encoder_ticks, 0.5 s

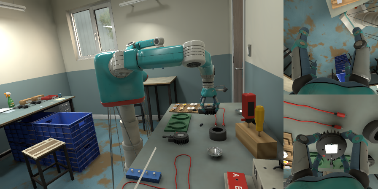R joints 85 40 -96 87 -87 67 33, 486 -157 94, -1 -1 -100, -87 -50 1, 69, tips 0 -40 123, 43 0 123, 0 43 123, -40 0 123. L joints 78 104 -62 128 -68 91 -47, 314 395 320, -1 0 -100, 0 -100 0, 126, tips 0 73 123, 73 0 123, 0 -73 123, -73 0 123. Torso joints 509. Base. Camera 96 -1112 453, 1 97 -23, 99 -4 -13
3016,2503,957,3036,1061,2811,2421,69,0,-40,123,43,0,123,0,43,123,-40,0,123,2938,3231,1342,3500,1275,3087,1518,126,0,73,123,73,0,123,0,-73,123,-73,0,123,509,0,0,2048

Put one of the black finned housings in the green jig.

3017,2503,957,3035,1062,2813,2421,54,0,-11,113,1,2,106,3,1,106,0,2,106,2937,3232,1342,3502,1275,3086,1518,126,0,73,123,73,0,123,0,-73,123,-73,0,123,509,-2,9,1908
